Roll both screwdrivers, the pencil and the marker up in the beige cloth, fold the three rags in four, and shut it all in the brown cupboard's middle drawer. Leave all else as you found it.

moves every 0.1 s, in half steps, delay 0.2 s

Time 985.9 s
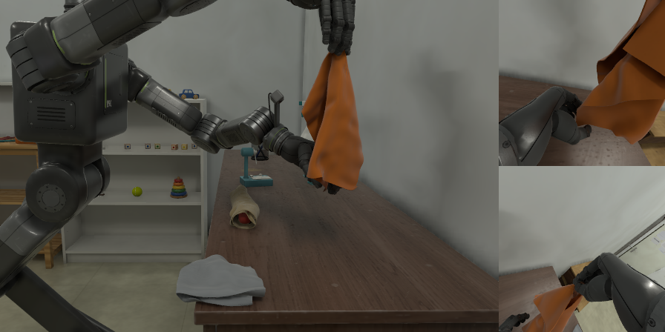C510 R546482443516597481562475426000t516543624i525551626m504548625r487547621l472549609e480460408 L545547451517557420402500479021t515471625i521435626m504435626r488434622l472432609e476534553

L499496502t500495500i500506500m500506500r500505500l500505500
Lt500495500i500506500m500506500r500505500l500506500
Lt500495500i500506500m500506500r500505500l500506500
Lt500495500i500507500m500506500r500505500l500506500
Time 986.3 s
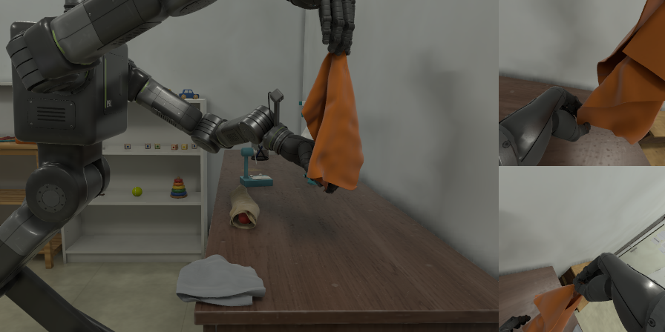C510 R546482443516597480562475426000t516543624i525551626m504548625r487547621l472549609e480460408 L545546451517557420402500479007t515465625i521442626m504443626r487440622l472438609e476534554

Lt500495499m500505499r500505500l500506500
Lt500495499i500507498m500506499r500505500l500506500
Lt500493499m500506499r500505500l500506500
Lt500494499m501502499r500507500l501505500
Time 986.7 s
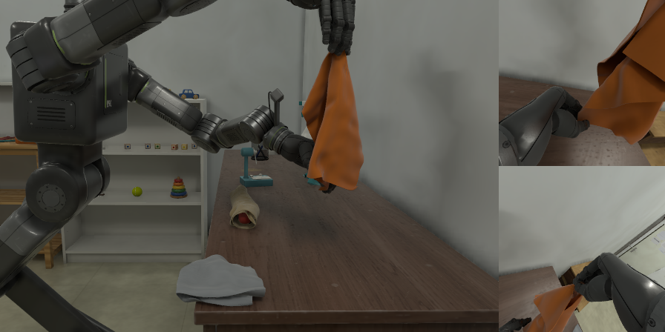C510 R546482443516597481562475426000t516543624i525551626m504548625r487547621l472549609e480460408 L545546451517557420402500479000t515462625i521448626m503448626r487446622l472446610e476534554

Lt501486496i499509497m501503498
Lt502479492i499513495m501504497
Lt502477490i498515494m500506497
hold
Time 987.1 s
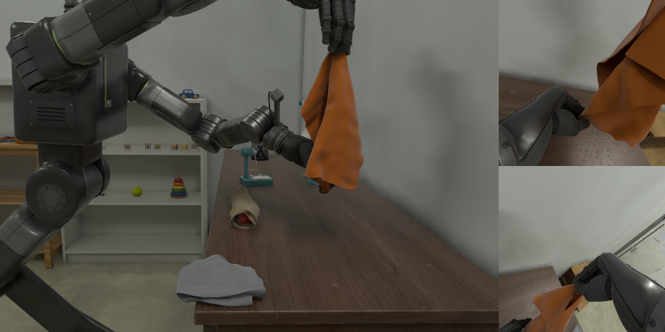C510 R546482443516597480562475426000t516543624i525551626m504548625r487547621l472549609e480460408 L545546451517557420402500479000t516461625i521449626m504451625r487453622l473451610e476534554

hold
hold
L498498501499502498500
hold
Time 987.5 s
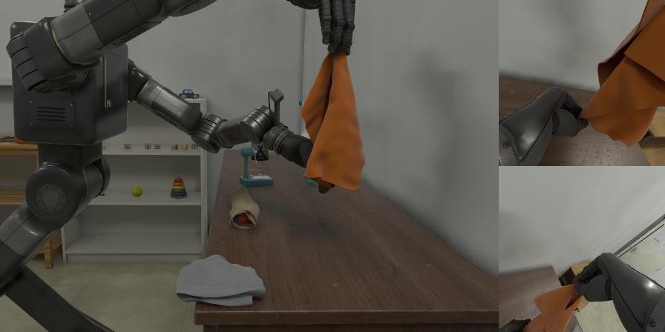C510 R546482443516597481562475426000t516543624i525551626m504548625r487547621l472549609e480460408 L545546451517557420402500479000t513458624i518448626m503451625r487453622l473451610e476534554

hold
hold
hold
hold
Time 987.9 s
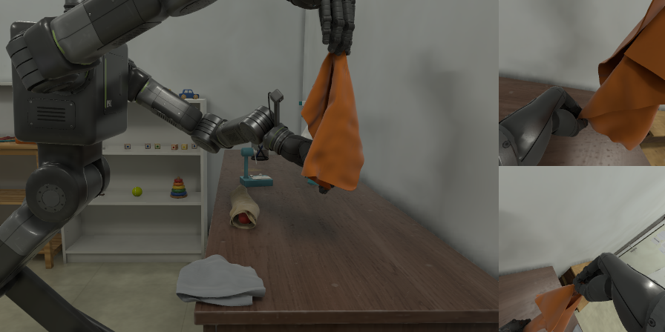C510 R546482443516597481562475426000t516543624i525551626m504548625r487547621l472549609e480460408 L545546451517557420402500480000t513458624i518448626m503451625r487453622l473451610e476534554

hold
hold
hold
hold
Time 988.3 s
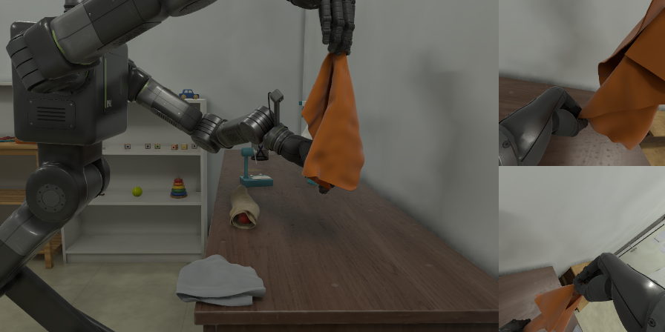C510 R546482443516597480562475426000t516543624i525551626m504548625r487547621l472549609e480460408 L545546451517557420402500480000t513458624i518448626m503452625r487453622l473451610e476534554

hold
hold
hold
hold
hold
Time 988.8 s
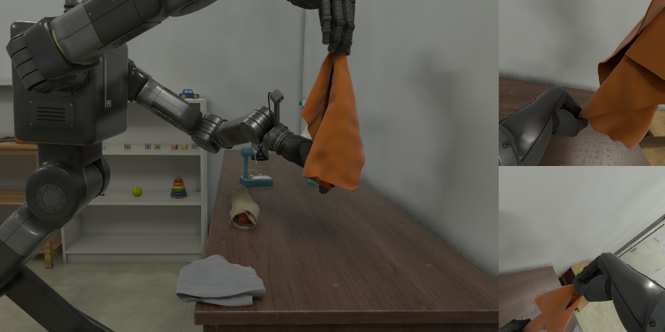C510 R546482443516597481562475426000t516543624i525551626m504548625r487547621l472549609e480460408 L545546451517557420402500480000t513458624i518448626m503452625r487453622l473451610e476534554

hold
hold
hold
hold
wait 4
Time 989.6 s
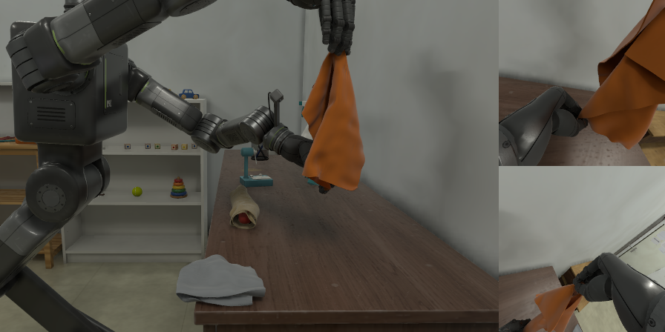C510 R546482443516597481562475426000t516543624i525551626m504548625r487547621l472549609e480460408 L545546451517557420402500480000t513458624i518448626m503452625r487453622l473451610e476534554

hold
hold
hold
hold
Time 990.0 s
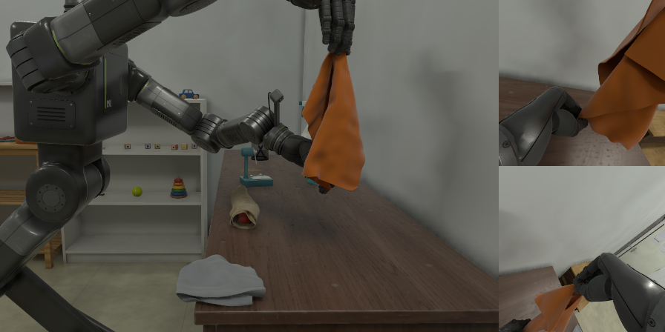C510 R546482443516597480562475426000t516543624i525551626m504548625r487547621l472549609e480460408 L545546451517557420402500480000t513458624i518448626m503452625r487453622l473451610e476534554

hold
hold
hold
hold
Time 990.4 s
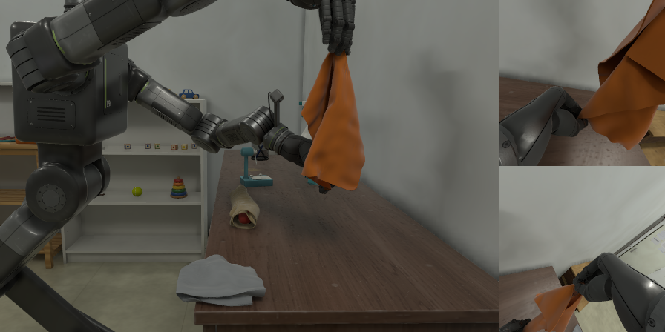C510 R546482443516597480562475426000t516543624i525551626m504548625r487547621l472549609e480460408 L545546451517557420402500480000t513458624i518448626m503452625r487453622l473451610e476534554

hold
hold
hold
hold
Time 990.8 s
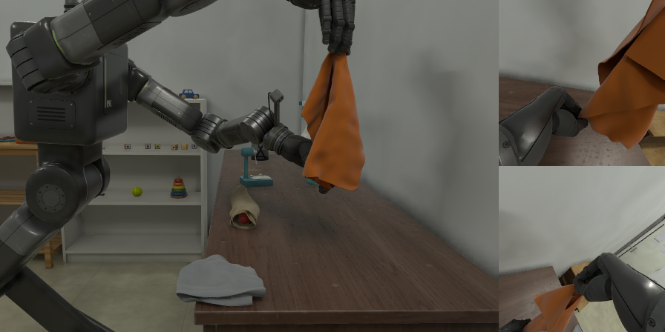C510 R546482443516597480562475426000t516543624i525551626m504548625r487547621l472549609e480460408 L545546451517557420402500480000t513458624i518448626m503452625r487453622l473451610e476534554

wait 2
R498498501499498498500 L498494507502500501500
R499500496499494498500e492496488 L498492513504500501500
R497506490499490498500e487498477 L498486523508502500500
R496508485501486498500 L499482532510502499500
R496512480503480497500 L497476540515504500500e516468535
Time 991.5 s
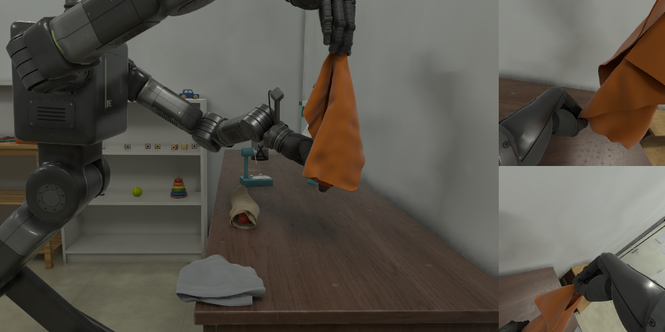C510 R547483442518597481565474428000t516543624i525551626m504548625r487547621l472549609e479460406 L545545454516560422402501481000t513458624i518448626m503452625r487453622l473451610e477532555

R497514476503476497500 L499472546516504499500e517462539
R499514473503476497500 L497470549518504499500
R497514474503476497500 L497472549518504499500
R497514476505476496500 L497470549519504501500
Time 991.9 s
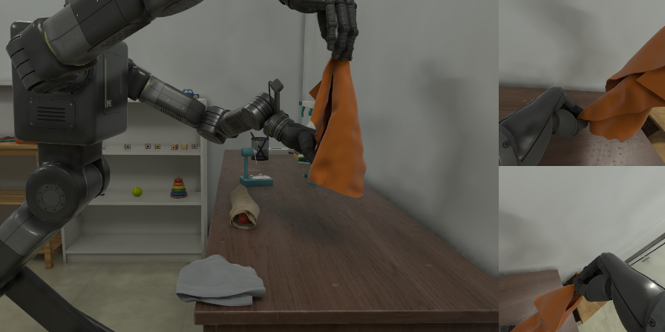C510 R547486437522596486574474438000t515543624i525551626m504548625r487547621l472549609e474463396 L545541462515568428402503483000t513458624i518448626m503452625r487453622l473451610e480526562

R497516476505476496500 L499472548519504501500
R498516478505476496500 L499470546519504501500
R498518478503476497500 L499468546518504499500
R498520484507476496500 L499462540520504498500e511454524
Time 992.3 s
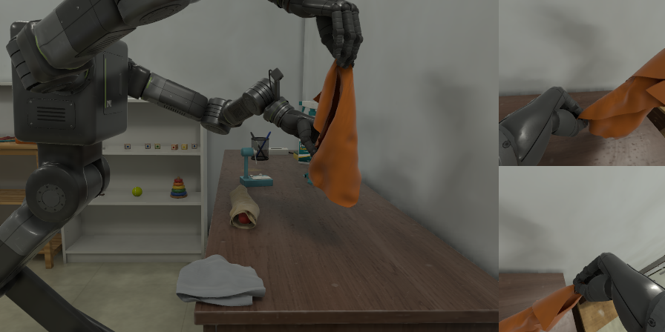C510 R547489433526596493582474449000t515543624i525550626m504548625r487547621l472549609e469468387 L545536470513576436401505485000t513458624i518448626m503452625r487453622l473451610e482520568

R498522486510478497500 L498458536522504498500
R497526490512478499500 L499452532524504497500
R498528492512478499500 L498454530524504497500
R498528494512478499500 L498452530526504497500
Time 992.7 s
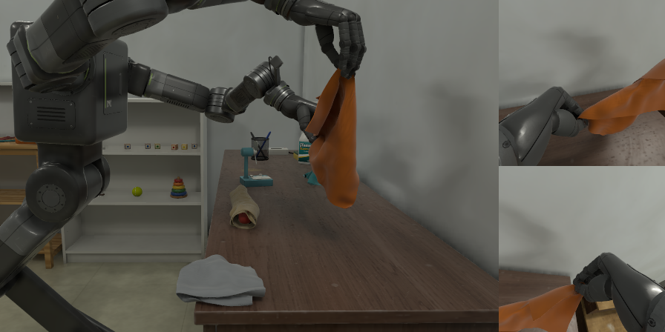C510 R547495430528596504589476462000t515543624i525550626m504548626r487547621l472549609e463474379 L545528479513585449401508489000t513458624i518448626m503452625r487453622l473451610e484511572

R498526494512478499500 L498452530526504497500
R498528494512478499500 L498450530526502497500t504480492
R498528494512478499500 L498450530524502497500
R497530497512478499500 L498450528524504497500
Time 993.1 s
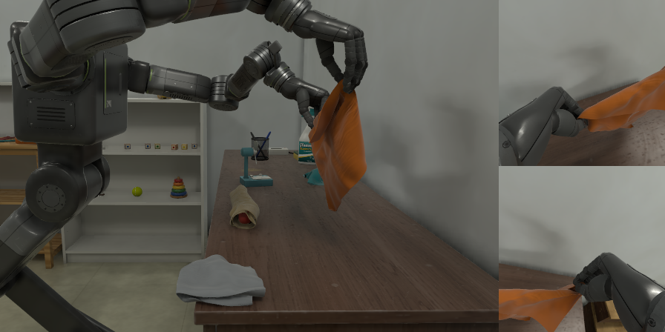C510 R547501429527595515594478474000t515543624i525550626m504549626r487547621l472549609e457479374 L545520484514592464401512493000t513458624i518448626m503452625r487453622l473451610e486502572

R497528497514480498500 L499452527524504497500e505446496
R499530504515480500500 L499452525524502497500
R499530513513482501500 L498450521526500497500
R498534523513486502500 L497450518526498497500
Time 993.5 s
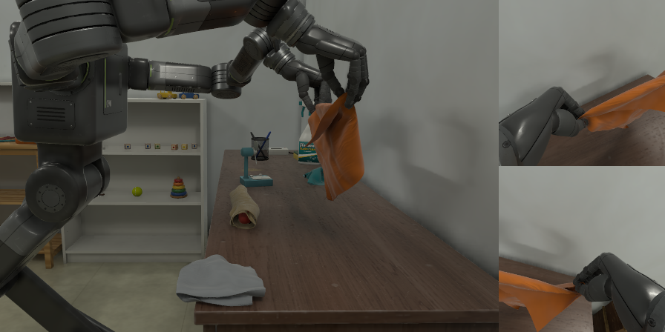C510 R547506429525593526596479484000t515543624i525550626m504549626r487547621l472549609e452483370 L545512489515596477401514497000t513458624i518448626m503452625r487453622l473451610e487492572

R497534532513488502500 L498450515526496497500
R498536538513488502500e507508504 L498450513524496497500
R497536540513488502500 L497450511524494497500
R497534540513488502500 L497450511524496497500
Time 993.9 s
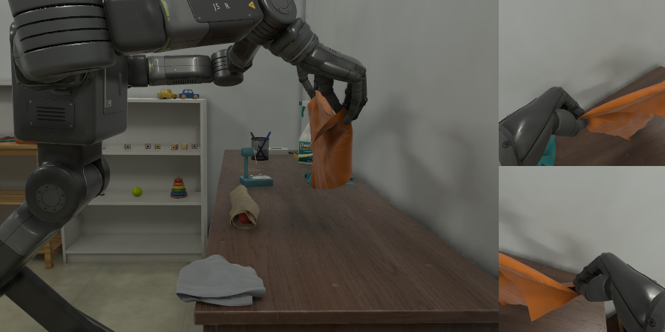C510 R547513434520591536598482491000t515544624i525550626m504549626r487547621l472549609e452486370 L545503493517598494401517497000t513458624i518448626m503452624r487453622l473451610e487483567

R496536538513488502500 L497450511526496497500
R498534538513488502500 L497450511526496497500
R498536538513488502500 L497450511524494497500
R498532536511490503500 L499454513522496496500
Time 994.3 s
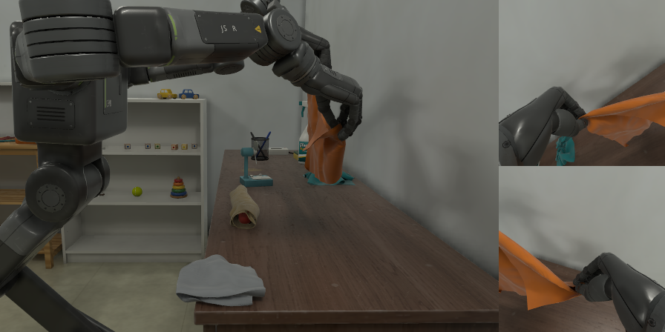C510 R547521443515587547599484498000t515544624i525550626m504549626r487547621l472549609e454489371 L545493495519597514402519498000t513458624i518448626m503452624r487453622l473451610e487474562

R499528532509492502500 L499460511520496496500
R498520523507494502500 L498470509516498498500
R498512515504496501500 L498480507e495478489
R498504507 L497488505504498499500
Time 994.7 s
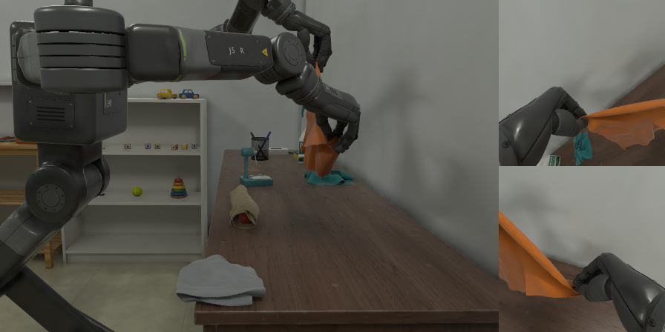C510 R547526448511584552599486502000t515544624i525550626m504549626r487547621l472549609e456492372 L545486497520595526402521498000t513458624i518448626m503452624r487453622l473451610e486467557

hold
L497496503
hold
hold
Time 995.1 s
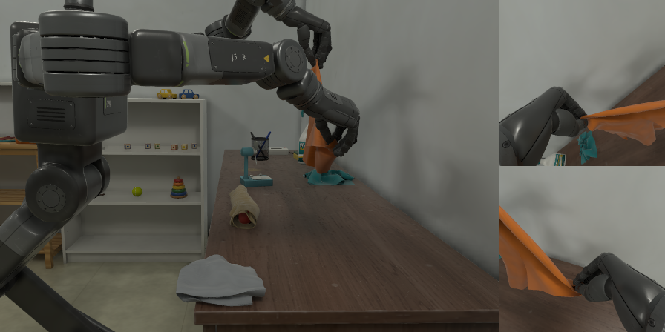C510 R547527449511584553599486503000t515544624i525550626m504549626r487547621l472549609e456492372 L545485497520594527402521497000t513458624i518448626m503452624r487453622l473451610e485466556

hold
hold
hold
hold
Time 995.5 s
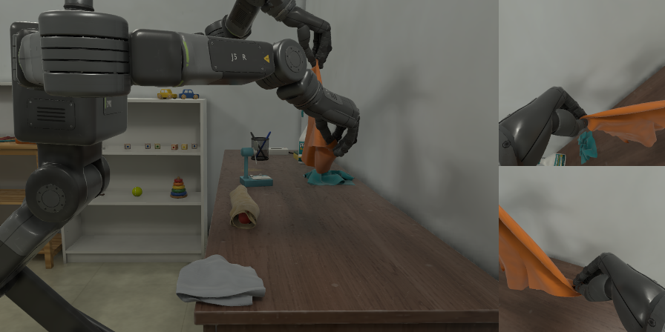C510 R547527449511584553599486503000t515544624i525550626m504549626r487547621l472549609e456492372 L545485497520594527402521497000t513458624i518448626m503452624r487453622l473451610e485466556

hold
hold
hold
hold
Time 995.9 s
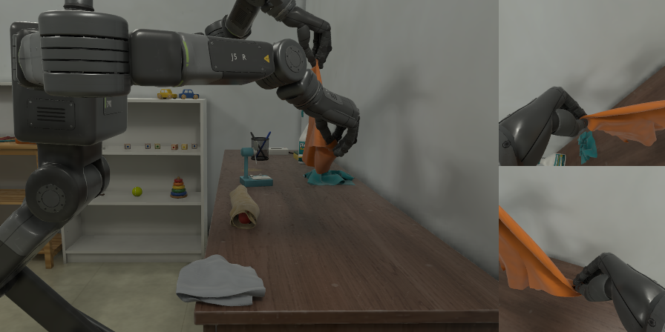C510 R547527449511584553599486503000t515544624i525550626m504549626r487547621l472549609e456492372 L545485497520594527402521497000t513458624i518448626m503452624r487453622l473451610e485466556

hold
R497500503502498499500
R498504507
R499510511504500501500
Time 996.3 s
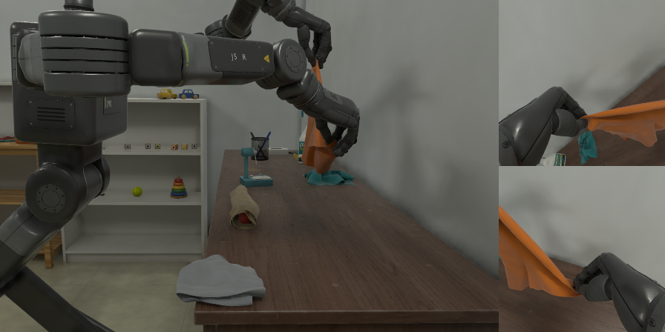C510 R547527449510584554599486503000t515544624i525550626m504549626r487547621l472549609e456492372 L545485497520594527402521497000t513458624i518448626m503452624r487453622l473451610e485466556

R498514515505500503500
R497518520509498504500
R498518521509498504500
R498520523509498504500
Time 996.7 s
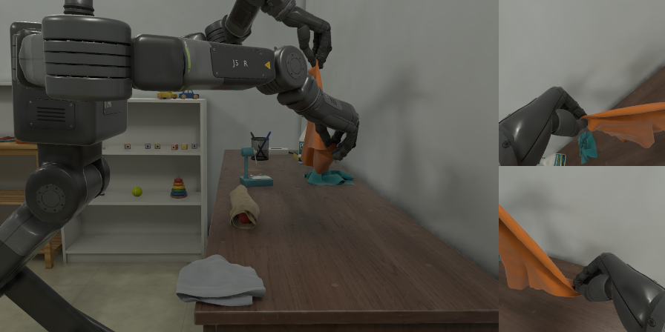C510 R547530452508581558599488503000t515544624i525550626m504549626r487547621l472549609e457494373 L545485497520594527402521497000t513458624i518448626m503452624r487453622l473451610e485466556

R498520523509500504500
R498520523511498503500e508506506
R498520523511498503500
R498518521509498502500
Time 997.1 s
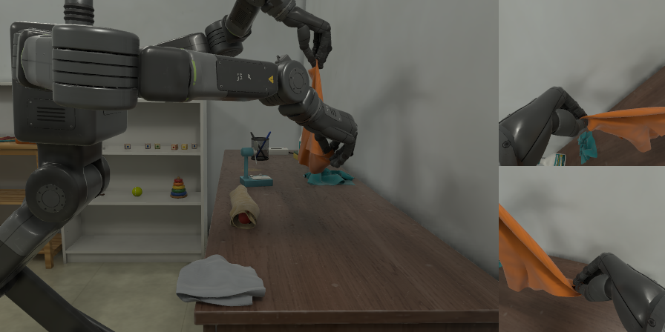C510 R547534456506577563599490503000t515544624i525550626m504549626r487547621l472549609e459496374 L545485497520594527402521497000t513458624i518448626m503452624r487453622l473451610e485466556

R497516520507500502500
R498512513504500501500
R498508509504500501500
hold
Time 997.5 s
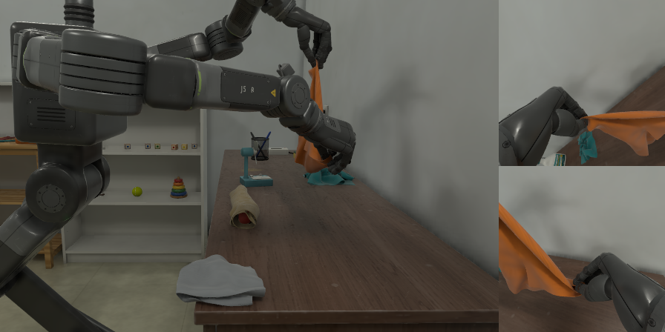C510 R547537459505575566600491503000t515544624i525550626m504549626r487547621l472549609e460497376 L545485497520594527402521497000t513458624i518448626m503452625r487453622l473451610e485466556

hold
R497498503
hold
hold
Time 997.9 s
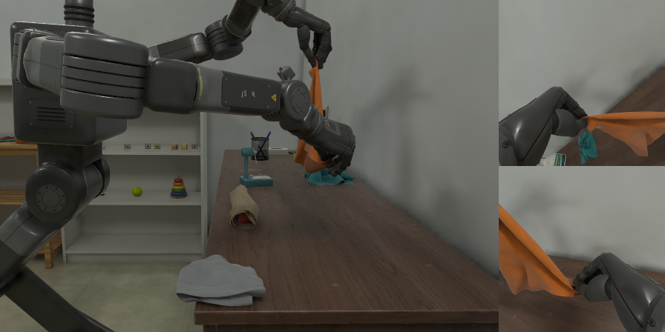C510 R547537460504574568600491503000t515544624i525550626m504549626r487547621l472549609e460498376 L545485497520594527402521497000t513458624i518448626m503452625r487453622l473451610e485466556

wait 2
R496498501t502515494i495489496m500496497r500502501l499502500
R496498499t501501498i497500499m500506499r499511501l498509501
R495494495t500484500i499517501m500514499r499523502l499520501
R491492492502498501500t501477501i499519499m500518500r499521500l500522500
R489488491504498501500t499476501i498518498m500515499r501514499l502515499
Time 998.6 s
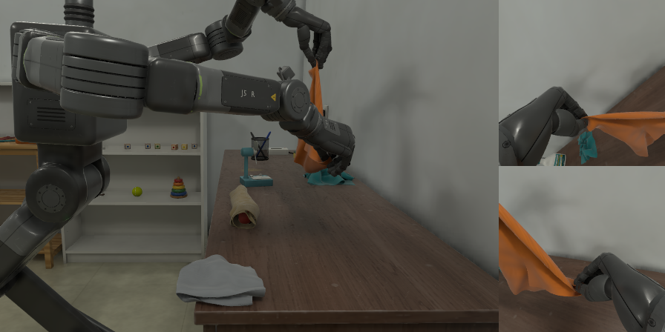C510 R546537460504574567600491503000t515544623i522553626m504552626r487553622l471554610e460498375 L545485497520594527402521497000t513458624i518448626m503452625r487453622l473451610e485466556

R489486491506500500500i499509499m500511500r501506499
R489486491507500502500t500497500i500503500m500505500l501503499
R489486491507500502500
R488486489507498502500i500499500l500501500
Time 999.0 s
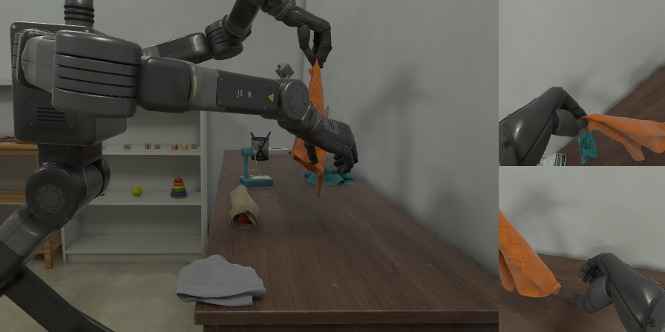C510 R545536457504572570600492503036t515520624i521572625m504571625r487571622l472572609e457498374 L545485497520594527402521497000t513458624i518448626m503452625r487453622l473451610e485466556

R488486489507498502500
R488486489507500502500
R490486488507500502500
R490488488506500500500
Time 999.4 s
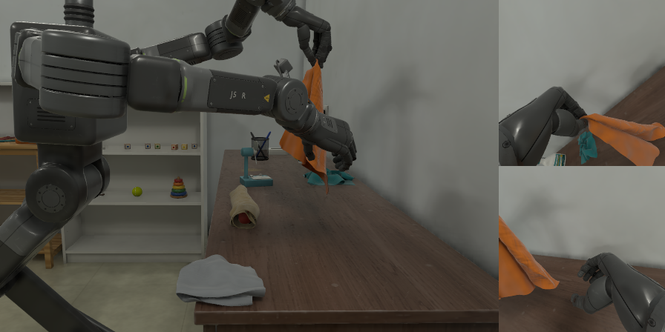C510 R543533455502568573600494503035t515522624i521572625m504572625r487572622l472574609e455498372 L545485497520594527402521497000t513458624i518448626m503452625r487453622l473451610e485466556

R491490490504500501500
R492492494504500501500
hold
hold
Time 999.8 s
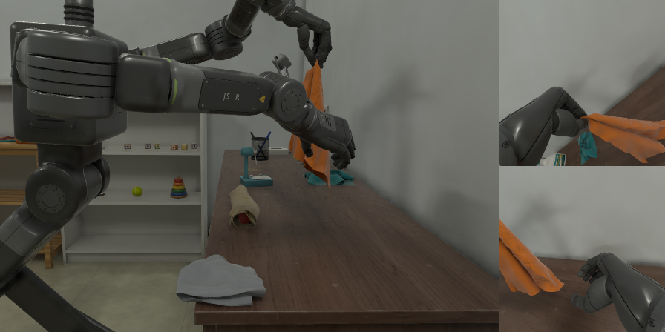C510 R542531453501565576600494503035t515522624i521572625m504572625r487572622l472574609e452498370 L545485497520594527402521497000t513458624i518448626m503452625r487453622l473451610e485466557

hold
hold
hold
R496496501
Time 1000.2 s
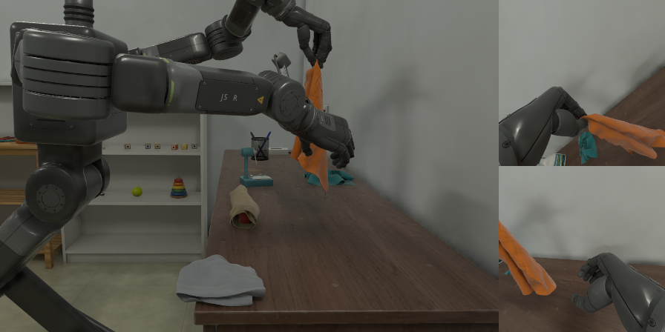C510 R541531452501565576600495503035t515522624i521572625m504572625r487572622l472574609e452498370 L545485497520594527402521497000t513458624i518448626m503452625r487453622l473451610e485466557

hold
hold
hold
hold
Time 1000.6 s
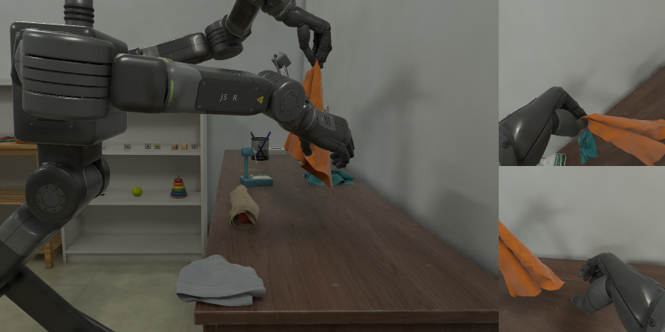C510 R541531452501565576600495503035t515522624i521572625m504572625r487572622l472574609e452498370 L545485497520594527402521497000t513458624i518448626m503452625r487453622l473451610e485466557

hold
hold
hold
hold
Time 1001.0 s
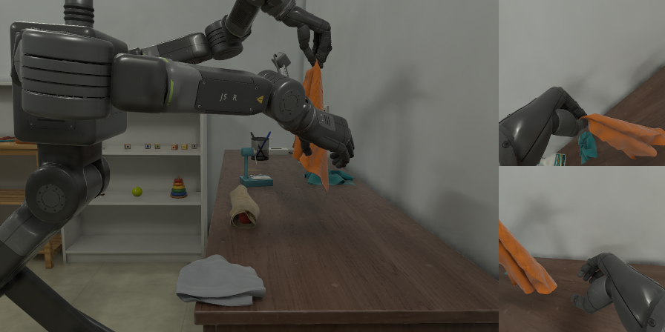C510 R541531452501565576600495503035t515522624i521572625m504572625r487572622l472574609e452498370 L545485497520594527402521497000t513458624i518448626m503452625r487453622l473451610e485466557

hold
hold
hold
hold
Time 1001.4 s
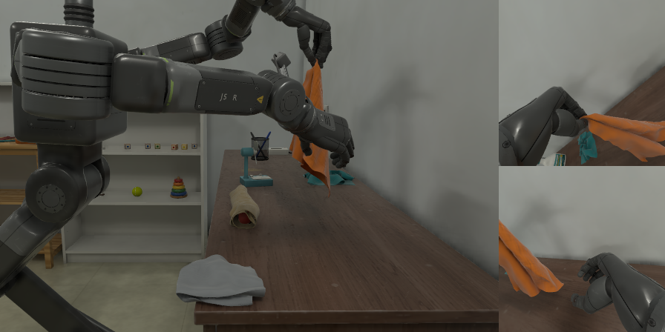C510 R541531452501565576600495503035t515522624i521572625m504572625r487572622l472574609e452498370 L545485497520594527402521497000t513458624i518448626m503452625r487453622l473451610e485466557

hold
hold
hold
hold
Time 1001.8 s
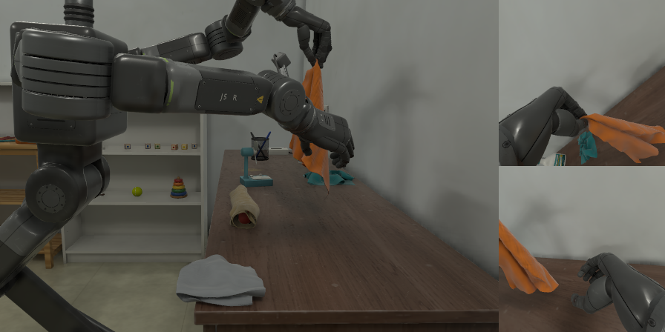C510 R541531452501565576600495503035t515522624i521572625m504572625r487572622l472574609e452498370 L545485497520594527402521497000t513458624i518448626m503452625r487453622l473451610e485466557

hold
hold
hold
hold
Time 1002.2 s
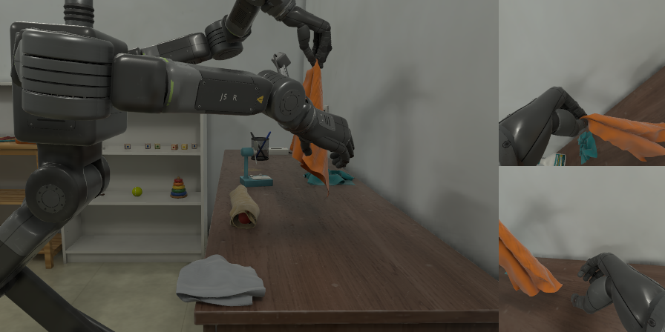C510 R541531452501565576600495503035t515522624i521572625m504572625r487572622l472574609e452498370 L545485497520594527402521497000t513458624i518448626m503452625r487453622l473451610e485466557

hold
hold
hold
hold
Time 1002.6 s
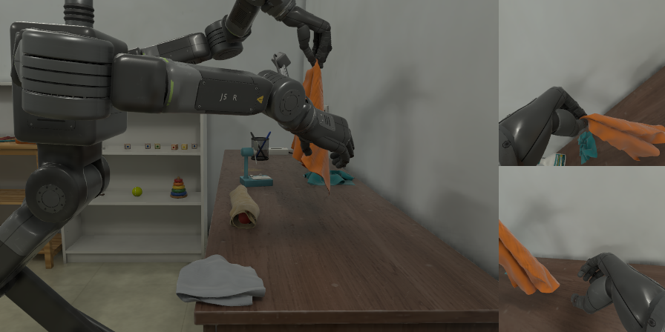C510 R541531452501565576600495503035t515522624i521572625m504572625r487572622l472574609e452498370 L545485497520594527402521497000t513458624i518448626m503452625r487453622l473451610e485466557

hold
hold
hold
hold
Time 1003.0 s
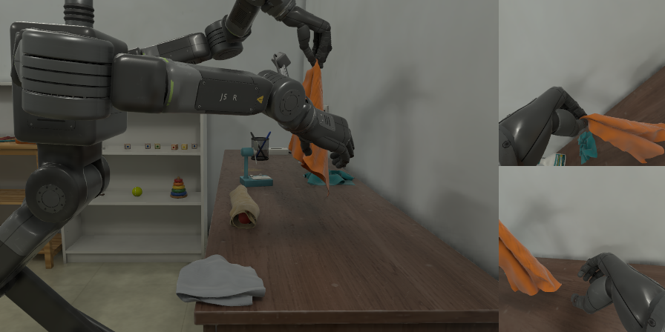C510 R541531452501565576600495503035t515522624i521572625m504572625r487572622l472574609e452498370 L545485497520594527402521497000t513458624i518448626m503452625r487453622l473451610e485466557

hold
hold
hold
hold
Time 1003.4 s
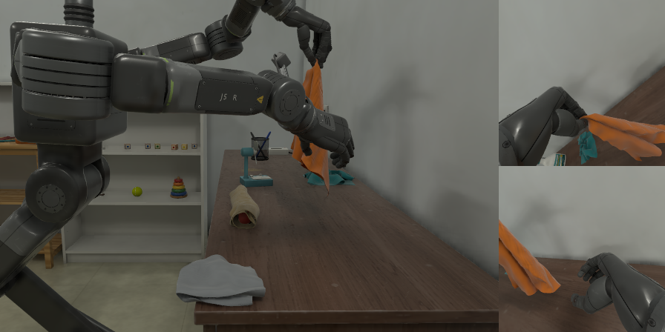C510 R541531452501565576600495503035t515522624i521572625m504572625r487572622l472574609e452498370 L545485497520594527402521497000t513458624i518448626m503452625r487453622l473451610e485466557

hold
hold
hold
hold
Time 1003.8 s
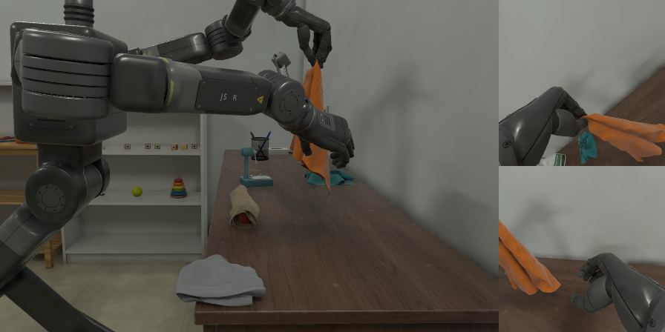C510 R541531452501565576600495503035t515522624i521572625m504572625r487572622l472574609e452498370 L545485497520594527402521497000t513458624i518448626m503452625r487453622l473451610e485466557

hold
hold
hold
hold
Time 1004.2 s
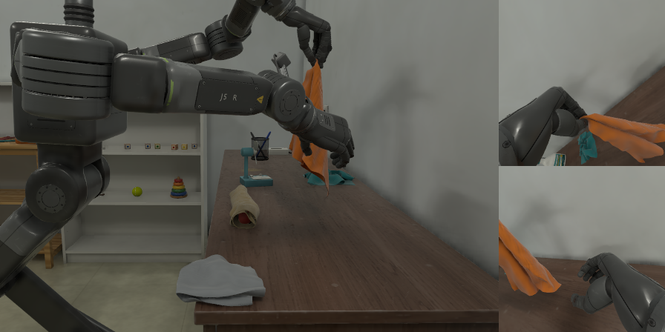C510 R541531452501565576600495503035t515522624i521572625m504572625r487572622l472574609e452498370 L545485497520594527402521497000t513458624i518448626m503452625r487453622l473451610e485466557

hold
hold
hold
hold
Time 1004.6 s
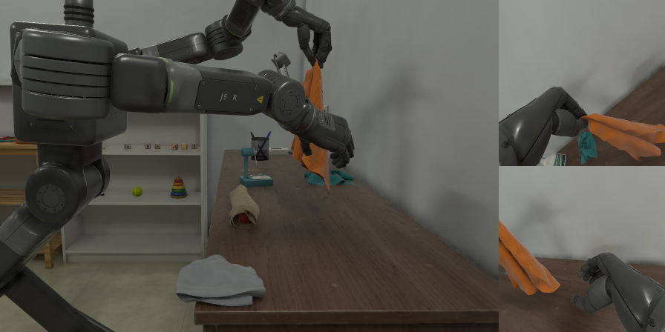C510 R541531452501565576600495503035t515522624i521572625m504572625r487572622l472574609e452498370 L545485497520594527402521497000t513458624i518448626m503452625r487453622l473451610e485466557

hold
hold
hold
hold
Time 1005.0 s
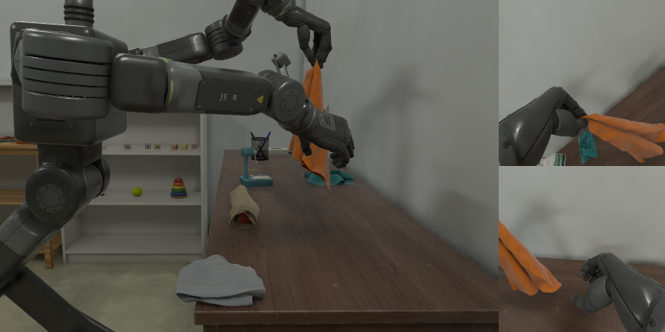C510 R541531452501565576600495503035t515522624i521572625m504572625r487572622l472574609e452498370 L545485497520594527402521497000t513458624i518448626m503452625r487453622l473451610e485466557

hold
hold
hold
hold
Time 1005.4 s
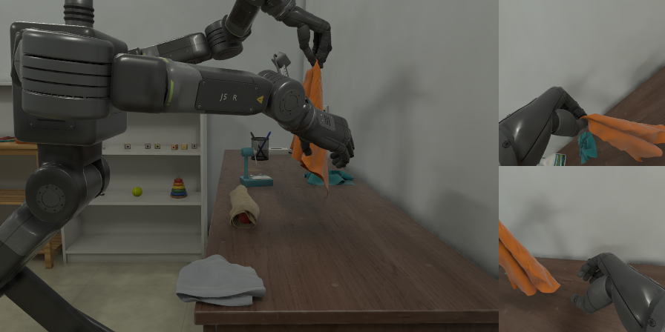C510 R541531452501565576600495503035t515522624i521572625m504572625r487572622l472574609e452498370 L545485497520594527402521497000t513458624i518448626m503452625r487453622l473451610e485466557

hold
hold
hold
hold
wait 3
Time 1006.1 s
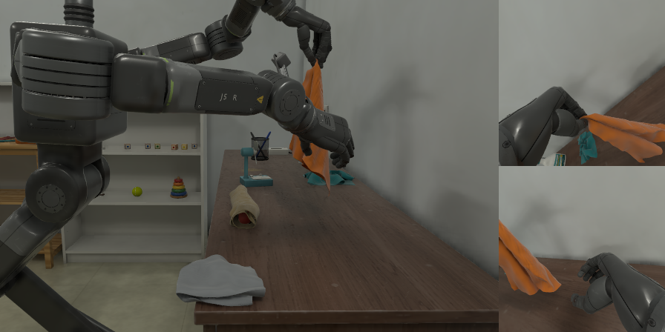C510 R541531452501565576600495503035t515522624i521572625m504572625r487572622l472574609e452498370 L545485497520594527402521497000t513458624i518448626m503452625r487453622l473451610e485466557

hold
Re501512502
Re499530504
Re497538505
Re498540507
R499498502e498536507
Re498538509
